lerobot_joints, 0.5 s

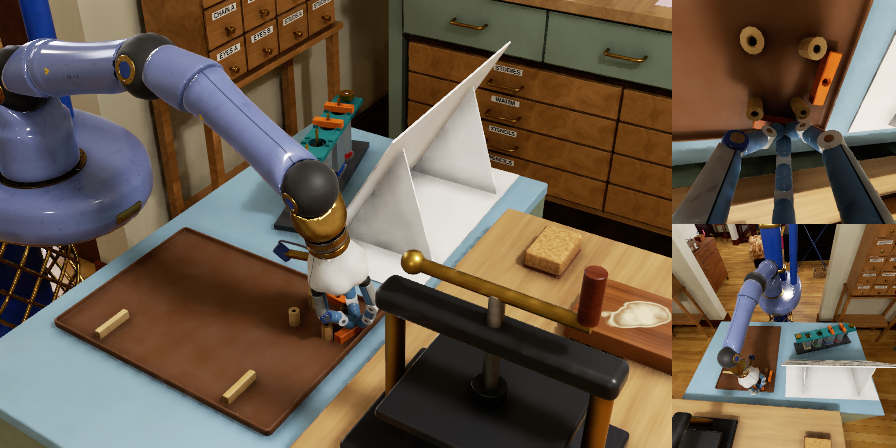R joints -1 68 -16 44 30 66 -81, 723 6 834, 10 22 -97, 41 88 24, 3, tips 0 -8 146, 9 4 147, -9 5 146. Torso joints 507. Base. Camera 1264 -802 1660, -48 68 -56, 83 56 -3
{"j1.pos": -1.4, "j2.pos": 67.9, "j3.pos": -15.8, "j4.pos": 44.5, "j5.pos": 30.4, "j6.pos": 66.0, "j7.pos": -80.9, "grip.pos": 2, "thumb_x.pos": 0.0, "thumb_y.pos": -8.3, "thumb_z.pos": 146.0, "index_x.pos": 8.7, "index_y.pos": 4.4, "index_z.pos": 146.8, "middle_x.pos": -8.8, "middle_y.pos": 4.8, "middle_z.pos": 146.5, "t1.pos": 506.9, "forward.pos": 0.0, "left.pos": 0.0, "turn_left.pos": 0.0}

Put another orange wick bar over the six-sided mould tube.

{"j1.pos": 5.3, "j2.pos": 69.7, "j3.pos": -15.1, "j4.pos": 40.9, "j5.pos": 29.7, "j6.pos": 68.9, "j7.pos": -85.7, "grip.pos": 4, "thumb_x.pos": 0.0, "thumb_y.pos": -12.7, "thumb_z.pos": 147.9, "index_x.pos": 8.8, "index_y.pos": 4.3, "index_z.pos": 146.9, "middle_x.pos": -8.2, "middle_y.pos": 4.7, "middle_z.pos": 146.6, "t1.pos": 506.7, "forward.pos": 0.0, "left.pos": 0.0, "turn_left.pos": 0.0}
